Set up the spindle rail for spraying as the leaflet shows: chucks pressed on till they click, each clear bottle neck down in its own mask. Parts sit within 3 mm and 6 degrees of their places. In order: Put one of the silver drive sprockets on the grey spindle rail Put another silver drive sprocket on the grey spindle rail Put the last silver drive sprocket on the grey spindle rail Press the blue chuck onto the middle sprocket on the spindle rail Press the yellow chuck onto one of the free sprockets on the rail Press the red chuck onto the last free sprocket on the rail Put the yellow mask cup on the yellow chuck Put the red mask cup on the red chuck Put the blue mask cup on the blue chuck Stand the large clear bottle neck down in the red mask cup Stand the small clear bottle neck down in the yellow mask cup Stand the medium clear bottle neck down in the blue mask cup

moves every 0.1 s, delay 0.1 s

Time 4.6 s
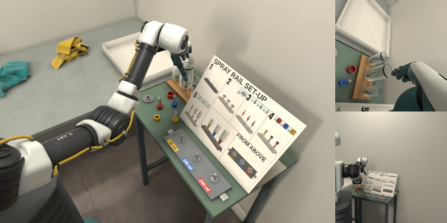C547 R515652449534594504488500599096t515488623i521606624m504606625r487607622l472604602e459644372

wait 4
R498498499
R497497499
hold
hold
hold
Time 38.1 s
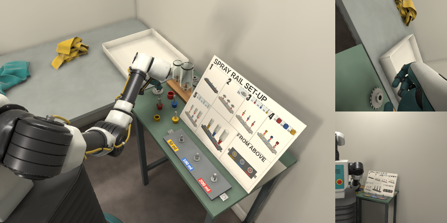C547 R486694474528591532426500568017t517524606i517570607m506543574r490540566l479539560e454666377

R503499475499504500500 B515492519
R503499475499504500500 B515491519
R503498475500504500500 B515491519
R504498474500504500500 B516491520
R504499473500505500500 B516491520
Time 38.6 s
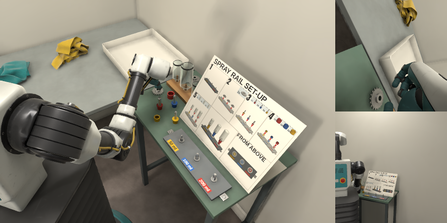C547 R486694474529590532426500567017t517524606i517570607m506543574r490540566l479539560e458673378

R503499474499505500500 B516491521
R504499473500505500500 B516491521
R504498474500504500500 B516491520
R504499473500504500500 B516491520
R504499474499504500500 B516491520
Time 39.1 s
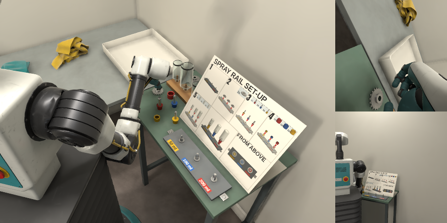C547 R485694474528591531426500568017t517524606i517570607m506543574r490540566l479539560e462679378

R504498474500504499500 B516491520
R504498475500504499500 B515491520
R504499475500504500500 B515491519
R503498474500504500500 B515491519
R504499475499504500500 B514492519
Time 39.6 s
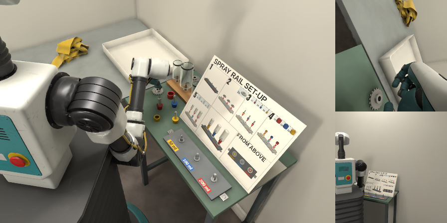C547 R485694474529590532426500567017t517524606i517570607m506543574r490540566l479539560e468683378

R503499476499504500500 B514492519
R503498477500504500500 B514492517
R503498478500504500500 B513493516
R504498479500504500500 B513493516
R503499479500503500500 B512493516
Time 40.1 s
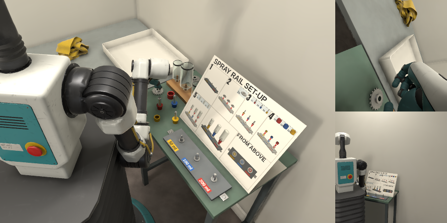C547 R485694474529591531426500567017t517524606i517570607m506543574r490540566l479539560e474685377

R503499481500503500500 B511493515
R502499481500503500500 B511494514
R502498483500503500500 B511494513
R501499484500503500500 B510494512
R502499486 B509495512
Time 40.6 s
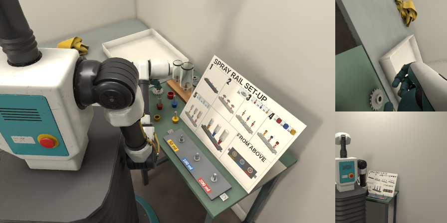C547 R485694474528591532426500567017t517524606i517570607m506543574r490540566l479539560e479686376

R502499486500502500500 B508496511
R502498487500502500500 B507496509
R501498489500502499500 B506496508
R501499490500502499500 B505497507
R500499492 B505497506
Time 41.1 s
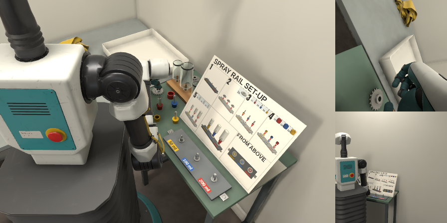C547 R485694474529590532426500567017t517524606i517570607m506543574r490540566l479539560e483686376

R500499493 B504497505
R500498495500501500500 B503498504
R500499496 B502499503
R499498497
hold
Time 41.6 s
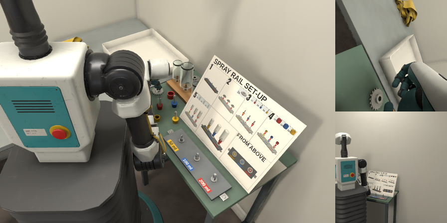C547 R485694474529590532426500567017t517524606i517570607m506543574r490540566l479539560e484686375

hold
hold
hold
R499500500
Re501493496
Re499488493
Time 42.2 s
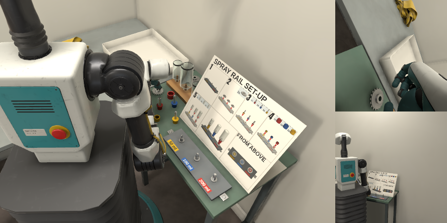C547 R485694474529590532426500567017t517524606i517570607m506543574r490540566l479539560e485686375

Re498482491
Re498480490
Re498478490
Re498477490
Re498476490
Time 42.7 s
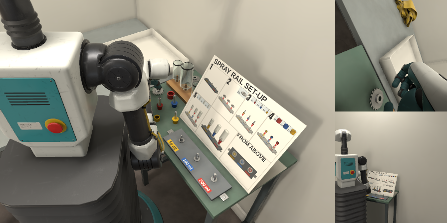C547 R485694474529590531426500567017t517524606i517570607m506543574r490540566l479539560e483679372

Re498475491
Re498476492
Re498478493
R499499500e499481495
Re500484496
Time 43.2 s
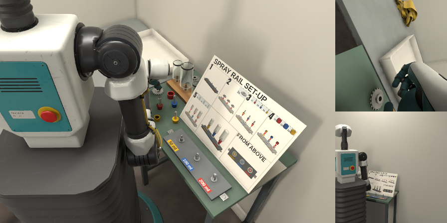C547 R485694474529590532426500567017t517524606i517570607m506543574r490540566l479539560e482668368

hold
R499499500e501493498
hold
hold
hold
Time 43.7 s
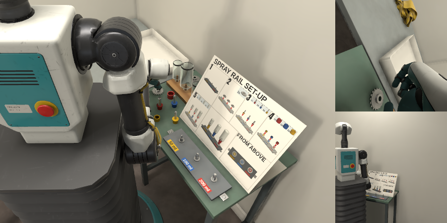C547 R485694474529590532426500567017t517524606i517570607m506543574r490540566l479539560e481663367

hold
hold
R501504506499500501500
R504511513497501503500
R508520522495501504500
R510525526494501505500
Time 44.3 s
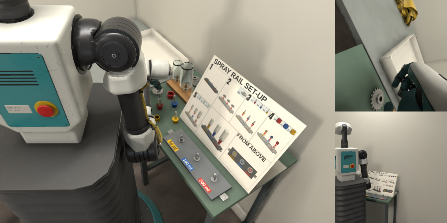C547 R486696475528591530426500567017t517524606i517570607m506543574r490540566l479539560e482663369

R508525524495500504500
R506520518497500503500
R502511510
R501503504
hold
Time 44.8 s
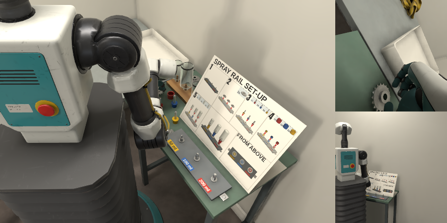C547 R489707485522595524427500568017t517524606i517570607m506543574r490540566l479539560e487663381

hold
hold
hold
R499499501
hold
hold
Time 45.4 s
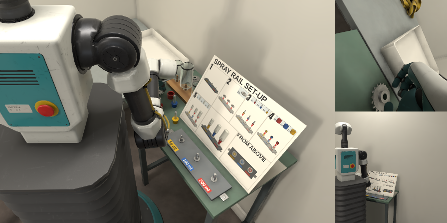C547 R489707485522595524427500568017t517524606i517570607m506543574r490540566l479539560e487662381

hold
R499504500
R499510500
R499513500
R499510500
R499505500
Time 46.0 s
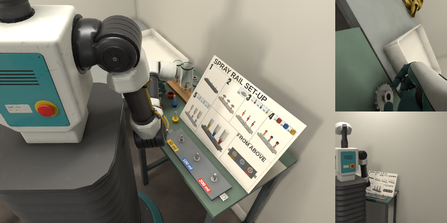C547 R489710485522595524427500568017t517524606i517570607m506543574r490540566l479539560e487663381

hold
hold
hold
Rt501505500i501495500
hold
hold
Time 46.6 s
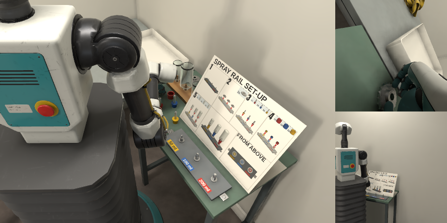C547 R489712485522595524427500568014t517526606i518567607m506543574r490540566l479539560e486663381

Ri500495500
Rt500501500
Ri500495500
Rt500500499i500499499m500500499l500500499
R500498499t500503498i501497498m500500497r500500498l500500498
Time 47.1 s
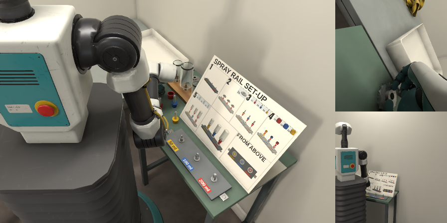C547 R489712485522595524427500568010t517528607i518563608m506543574r490540566l479539560e486663381

Rt500505497i501495497r500500497l501500497
R500496500m500500497r500500497
R499493499500501500500t500506498i501493497m500500497r500500497l501501497
R500487498500502500500m500500497r500500497
R502479491500506500500m500500497r500500497l500500498
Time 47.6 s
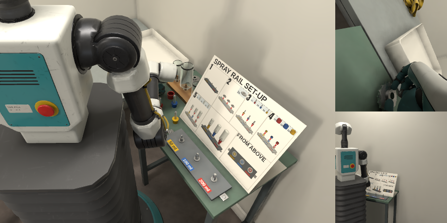C547 R489711485522595524427500568009t518529607i518564608m506543570r490540562l479540556e487663381

R506469483500511500500m500500497r500500497l500500498
R510461474500516500500
R513458468500519500500m500500497r500501497l500501498
R515461462500521500500
R517468457499522500500
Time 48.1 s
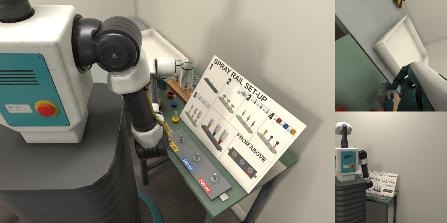C547 R494696475526595519443499582009t517529607i518563608m506544565r490540558l479540553e489662371

R518477453499521499500m500501498r499501499l500501498
R519484449499521499500
R519491446499521499500
R518496446500521500500m500501499r500502499
R517500447500521500500
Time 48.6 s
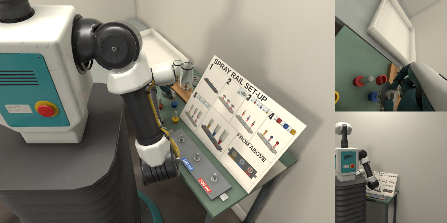C547 R503687451531595508475500597010t517529607i518563608m506545563r490541557l478541551e495656349

R516503447500522500500
R515507448499522499500
R513510451499521499500
R512513452499521499500
R511515454499520500500
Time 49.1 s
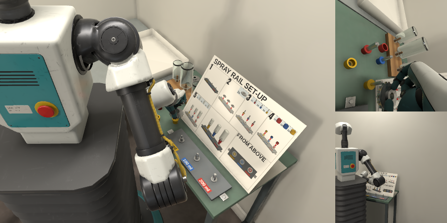C547 R510690426532595497509500600010t517529607i518563608m506545562r490543556l478541551e498642326

R510515460500518500500
R508512469500514500500
R505508480500510499500
R501504491
hold
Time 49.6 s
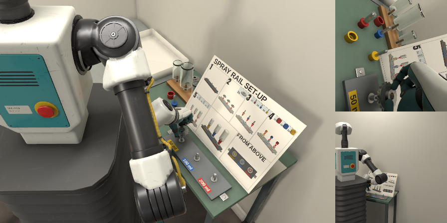C547 R514696410531595490532500595010t517529607i518563608m506545562r490543556l478541551e496632314

R499499501499500500500
hold
hold
R500504502499500501500
R500508502498500503500
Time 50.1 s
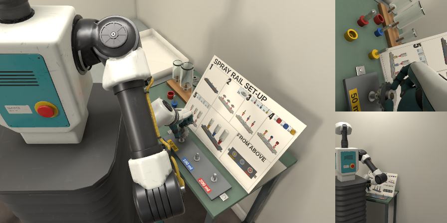C547 R515696409530595489533500594010t517529607i518563608m506545562r490543556l478541551e495632314

R500511502
R500510502t500504497i501495498
R499514501t500503498i500497499m500499501r500500501l500500501
R498517501m500499503r500499502l501500502
R498519500
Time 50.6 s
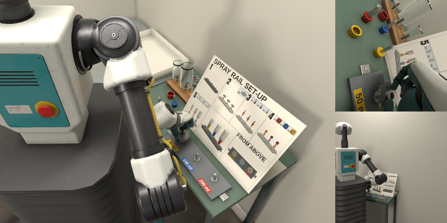C547 R515702410528595487533503594010t518529607i518564608m506545563r490543557l478541551e496633316

R499516501m500500503r500499502l501499502
R499509501
hold
hold
Rt500501499
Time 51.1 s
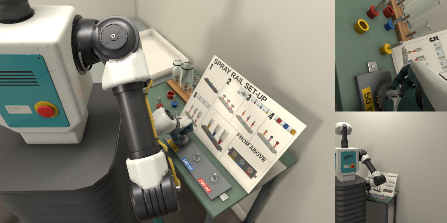C547 R515708410528595487533503594010t517529607i518564608m506544566r490542559l479540553e493636317

R499498501i500499500
Rt500499500i500501500
Rt500496500i500503500
Rt499494500i499506500
R499497501t499496500i499505500m500500502r500500502l500500501
R499489501m500499505r500499504l500499504
